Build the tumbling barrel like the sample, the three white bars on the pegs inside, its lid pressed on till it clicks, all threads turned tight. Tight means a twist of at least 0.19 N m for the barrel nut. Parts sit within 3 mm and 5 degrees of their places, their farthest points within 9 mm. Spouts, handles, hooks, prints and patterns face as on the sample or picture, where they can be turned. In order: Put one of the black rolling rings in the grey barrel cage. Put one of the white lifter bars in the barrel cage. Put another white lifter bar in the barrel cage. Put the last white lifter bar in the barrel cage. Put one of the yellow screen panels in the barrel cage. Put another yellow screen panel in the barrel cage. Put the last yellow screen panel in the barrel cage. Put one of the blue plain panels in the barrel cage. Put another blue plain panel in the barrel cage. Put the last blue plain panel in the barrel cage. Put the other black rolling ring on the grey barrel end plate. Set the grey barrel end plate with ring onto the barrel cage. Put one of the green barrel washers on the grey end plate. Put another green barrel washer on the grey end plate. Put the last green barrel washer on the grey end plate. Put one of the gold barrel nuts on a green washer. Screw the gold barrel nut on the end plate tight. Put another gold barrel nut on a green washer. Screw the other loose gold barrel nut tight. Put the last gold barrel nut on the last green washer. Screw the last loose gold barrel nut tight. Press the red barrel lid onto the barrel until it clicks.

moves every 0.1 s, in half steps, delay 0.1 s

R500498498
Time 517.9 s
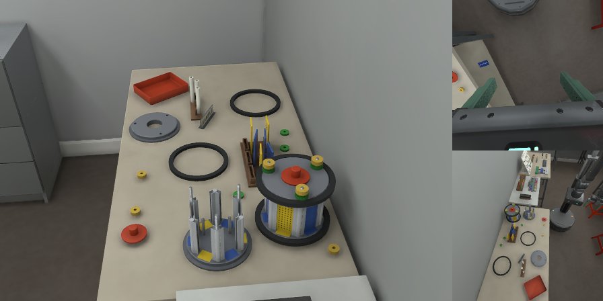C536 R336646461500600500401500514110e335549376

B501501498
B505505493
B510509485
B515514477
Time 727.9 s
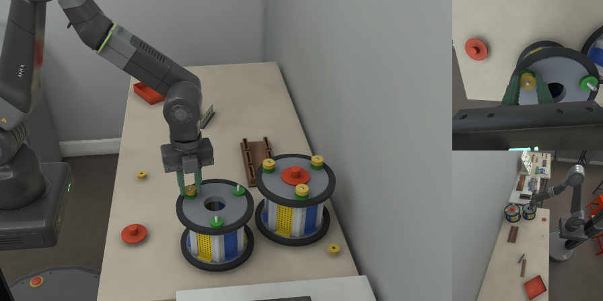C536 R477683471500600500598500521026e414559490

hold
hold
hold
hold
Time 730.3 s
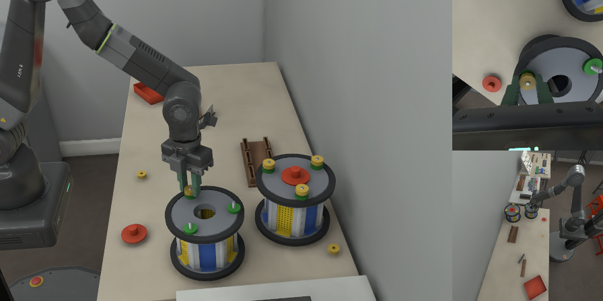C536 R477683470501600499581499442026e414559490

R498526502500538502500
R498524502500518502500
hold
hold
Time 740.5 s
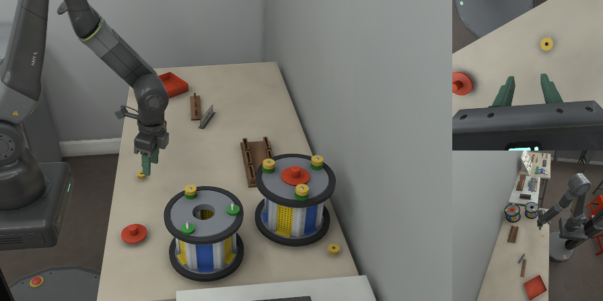C536 R445701517487599503525500597044e411560514

R466536545502466504500
R466536543502468504500
R471532536500472504500
R480526528500480502500
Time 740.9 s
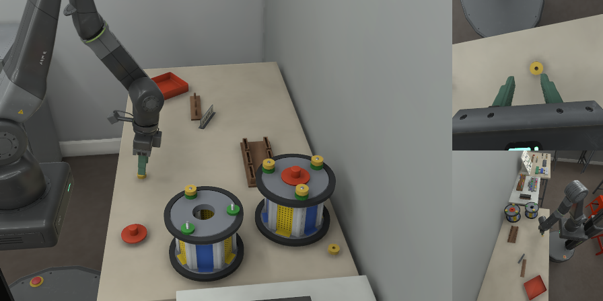C536 R438709527484599500498500600044e414564525

R489514515502488500500
R496504504502496500500
hold
hold
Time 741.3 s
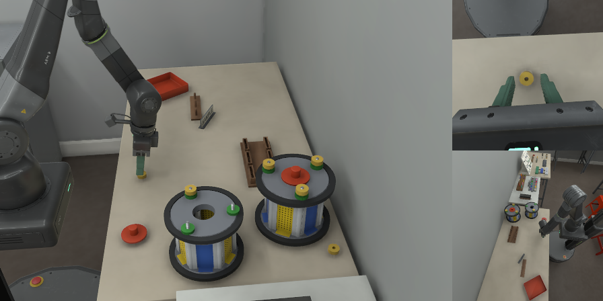C536 R435713531483598498488500599044e415567530

hold
hold
R500498496
hold
R500500498
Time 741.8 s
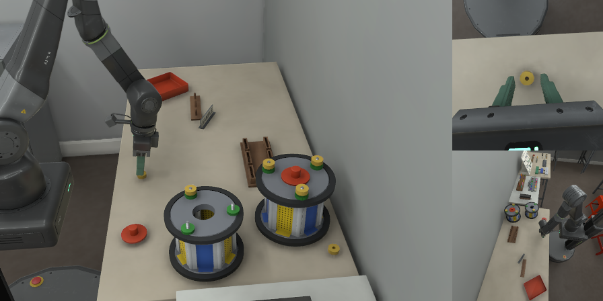C536 R435712531483598498488499599044e415567530

hold
hold
R498514498
R498528498
R498528498498500500500
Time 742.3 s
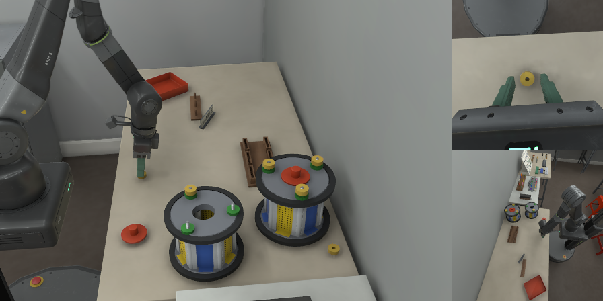C536 R435714531483598499488499599044e416568531

R500520498498500500460
R498510498500500500460
R498504500500500498460
hold
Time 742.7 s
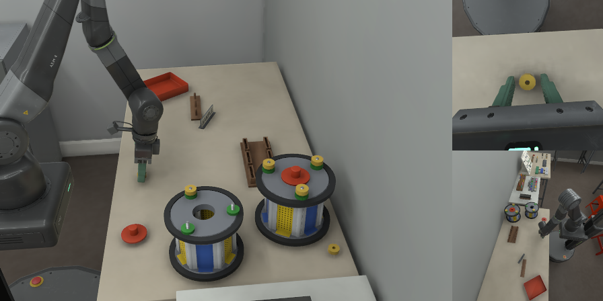C536 R435719531482598498488500599044e420572533

R498500500500500500473
hold
hold
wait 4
R500476498
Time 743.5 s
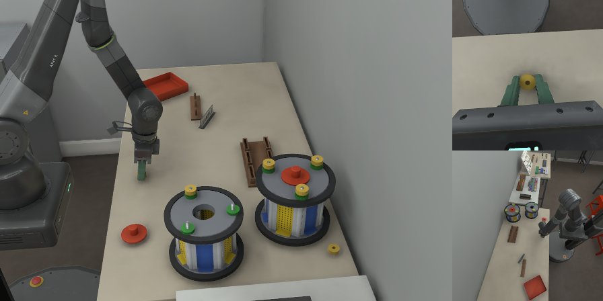C536 R435719531483598497488501599026e419572534

R503452492502498500500
R510440473500488500500
R520440451500476500500
R527444438500468500500
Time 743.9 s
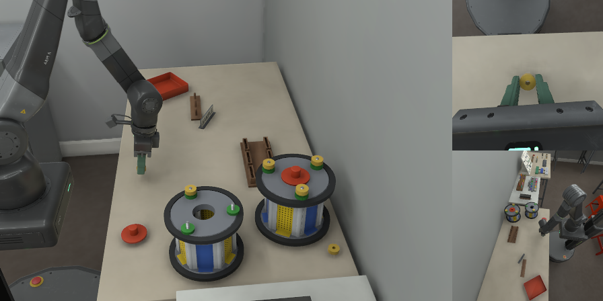C536 R436710529483599497484500599026e414566528

R530450432500464500500
R530454430498464500500
R532456430498464500500
R532458430498464500500
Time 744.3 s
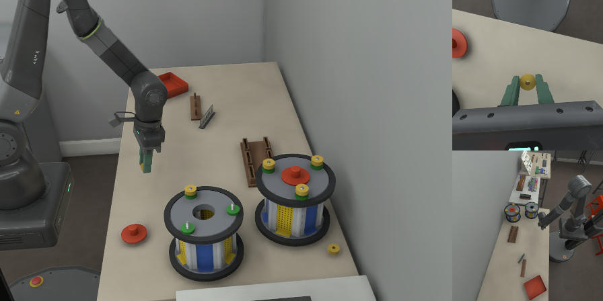C536 R443699514484599493460500592026e410559516

R532460430500464500500
R532460430500464500500
R532462430498464498500
R532464432498464498500
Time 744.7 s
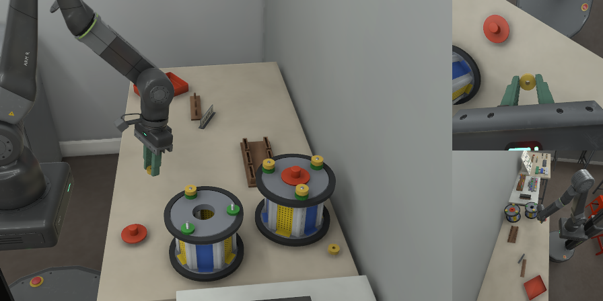C536 R450690499486599490436499577026e406556506

R532464432498464500500
R532464430500464500500
R532466430500462500500
R532466432498462500500
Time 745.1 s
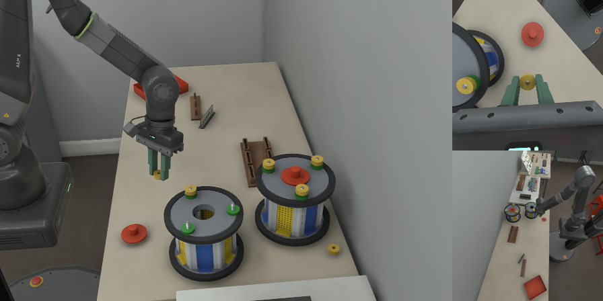C536 R457683486490599486420500560026e404554499

R532468434498464500500
R532470432498464500500
R534470433500464498500
R532472432500464498500
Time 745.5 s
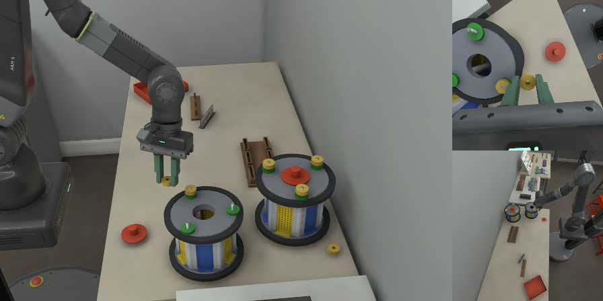C536 R465676469494598484405500532026e403554493

R532474432498464500500
R532480432498464500500
R531486436500464500500
R524500448500472500500
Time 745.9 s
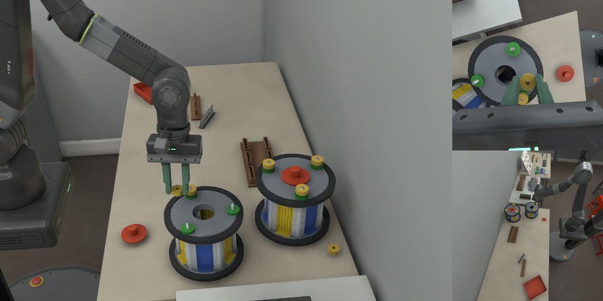C536 R471671456499599483400500508026e405554488

R517510463498480500500
R507510483498488500500
hold
R498498500500500498500
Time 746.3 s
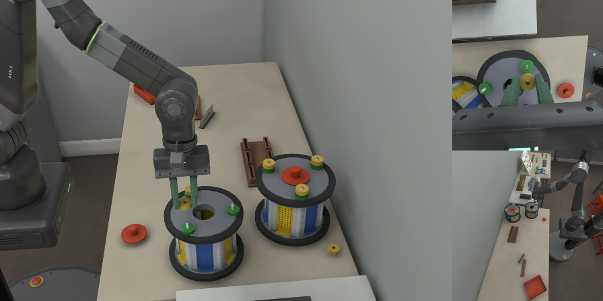C536 R476672445501599483401499488026e409557484

hold
R498500500
R501508488
R502518478
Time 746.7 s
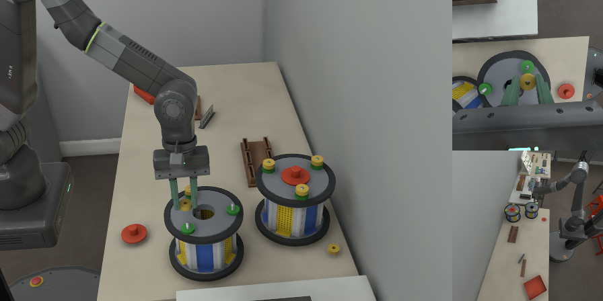C536 R476672445502599483401500488026e409556484

R502526480
R499526490
R498522498
R498516502
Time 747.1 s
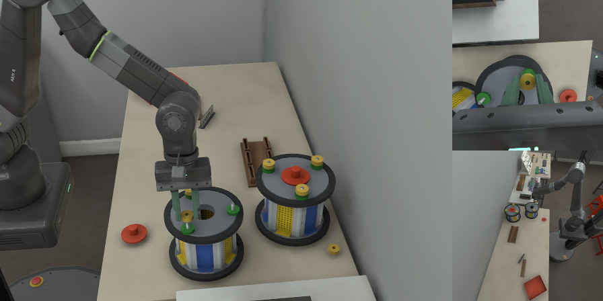C536 R477677441502599483401500488026e413559481

R498508502
hold
hold
hold
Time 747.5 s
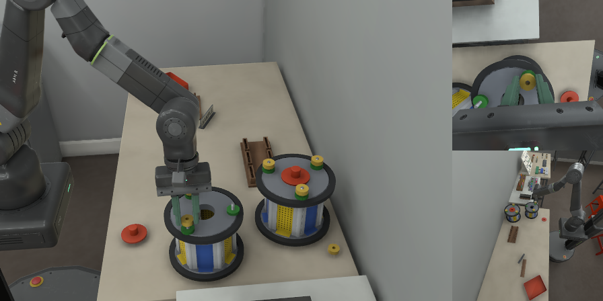C536 R477679441502599483401500488026e414560481

hold
hold
R498498502
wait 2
R498502502
R498508502
R498510502
R498508502
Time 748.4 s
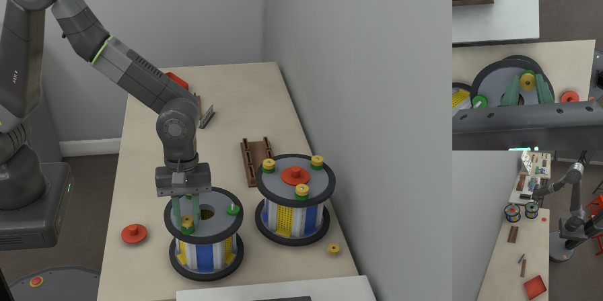C536 R477680442502599483401500488026e415560481

R498504502
hold
hold
hold
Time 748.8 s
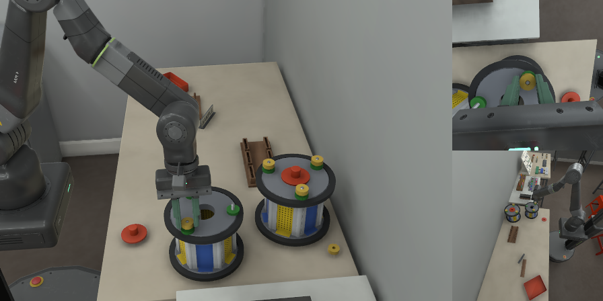C536 R477682442502599483401500489026e416560481

hold
R498500502500500500512
hold
hold
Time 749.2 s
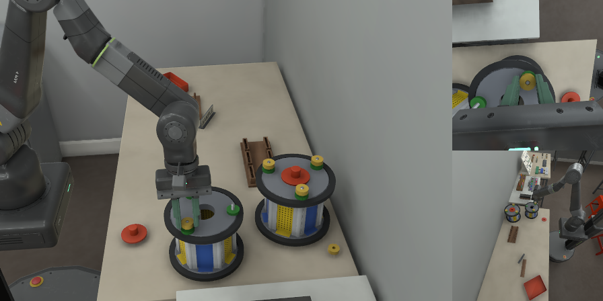C536 R477682442502599483401500489026e416560481

hold
hold
R498498500
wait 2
R498498502502500500500
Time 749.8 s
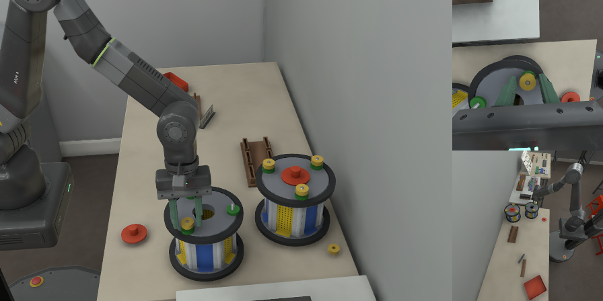C536 R477682442502599483401500488038e416560481

R498498502510500501500
R498498502518500501500
R498496502522500502500
R498496504522500502500
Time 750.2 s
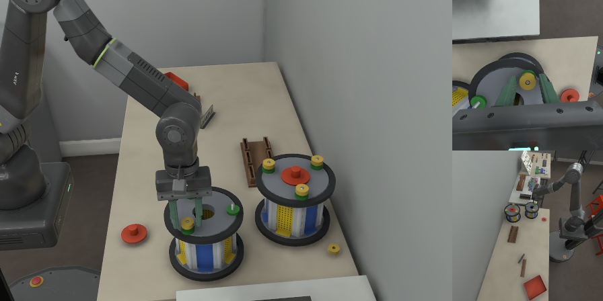C536 R477682442501599490401500488038e416561479

hold
R498498502504500500500
hold
hold
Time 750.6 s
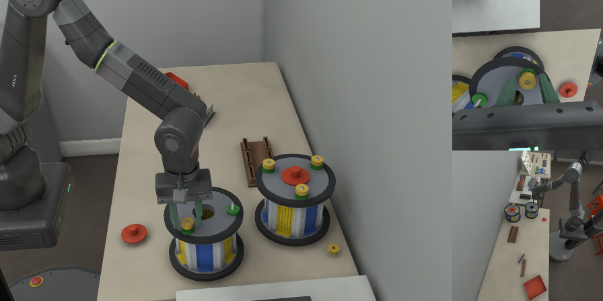C536 R477681442500600500401500489038e416561477

R498498500500484500500
R498498500500466500500
R498498502500452500500
R498498502500444500462
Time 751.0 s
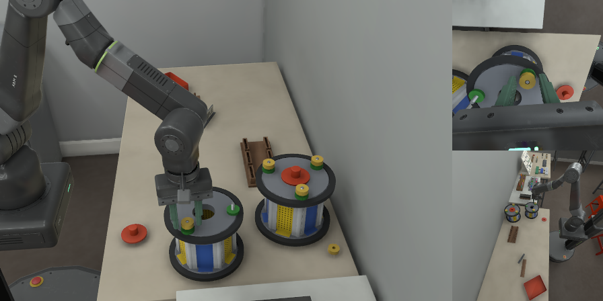C536 R477681442500600500402500480038e416561477

R498498502500450500500
R498498500500460500500
R498498500500478498500
hold
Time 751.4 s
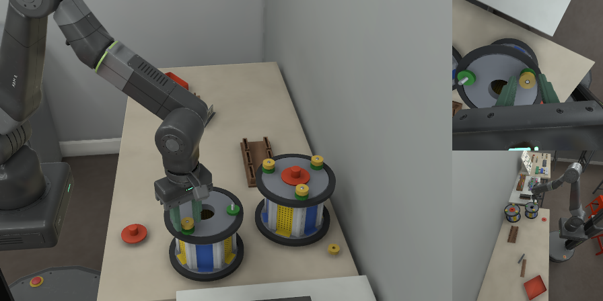C536 R477681442500600501418500443027e417562477

R498498502500500500500
hold
hold
hold
R498498502500528500500
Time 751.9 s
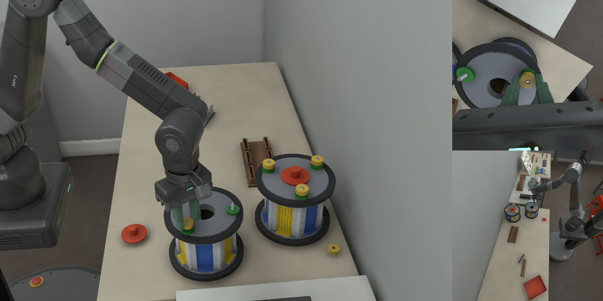C536 R477681442500600501420500440026e416561477

R498498502500558500500
R498498500500582500500
R498498500500598500500
R498498500498606500500
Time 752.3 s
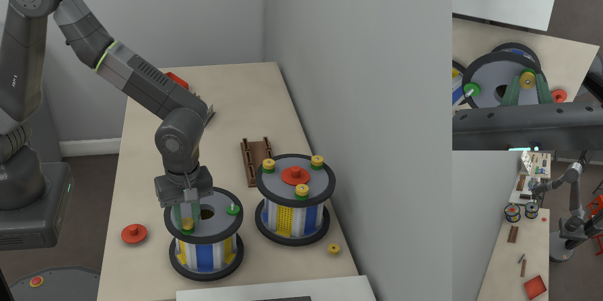C536 R477681442500600501403500475026e416561477

R498498502498608500500
R498498502500610500500
R498498502500610500500
R498498500500608500500
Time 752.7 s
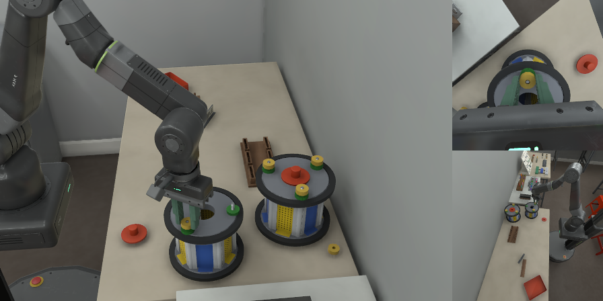C536 R477681442500600500415500553026e416561477

R498498500500608500500
R496498502500608500500
R496498502500608500500
R496498502500610500500
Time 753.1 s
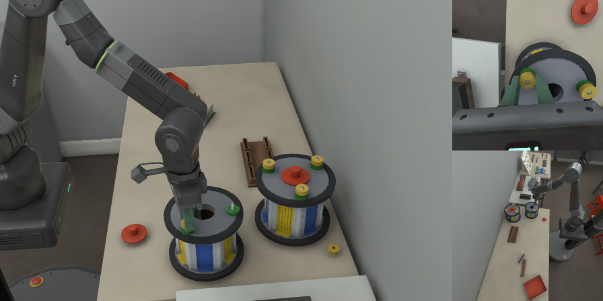C536 R477681442500600500481500598026e416561477

R496498502500610500500
R496498502500608500500
R496498502500608500500
R498498502500610500500
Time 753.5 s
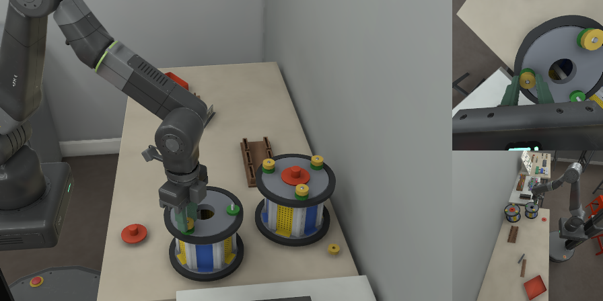C536 R477681442500600500559500581026e416561477

R498498502500610500500
R498498502500608500500
R498500502500608500500
R498500502500608500500
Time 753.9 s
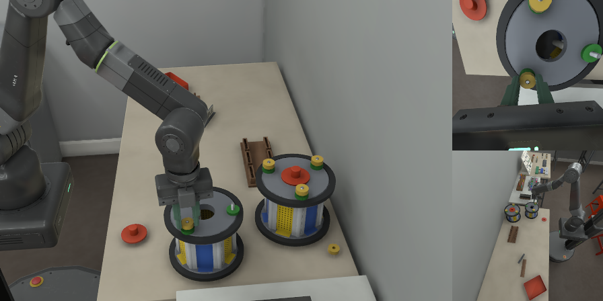C536 R477682442500600500599500511026e417561477

R498500502500608500500
R498500502500610500500
R498500502500610500500
R498500502500608500500
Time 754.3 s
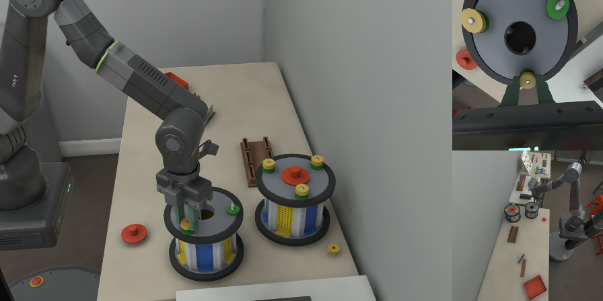C536 R477682442500600500576500435026e417562477

R498500502500606500512
R498500502500590500500
R498498502500570500500
R498498502500540500500
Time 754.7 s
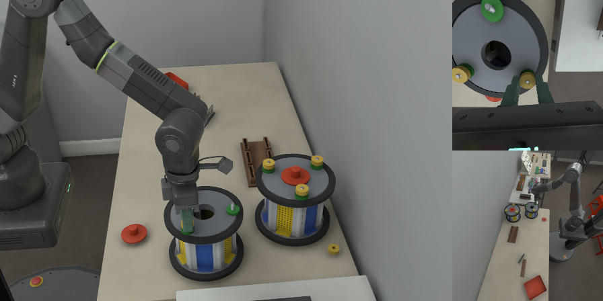C536 R477682442500600500510500400026e417562477

hold
hold
hold
hold
R498500500500472500500
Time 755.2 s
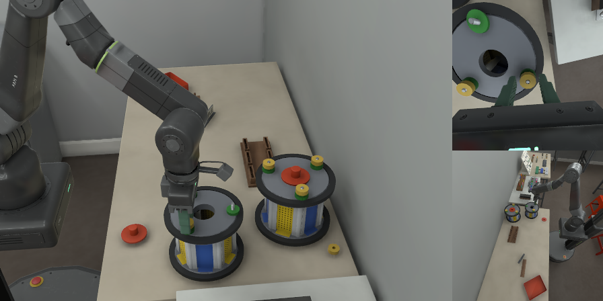C536 R477682442500600500492500400038e417562477

R498500500500442500500
R498498502500418500500
R498498502500402500500
R498498502500396500500
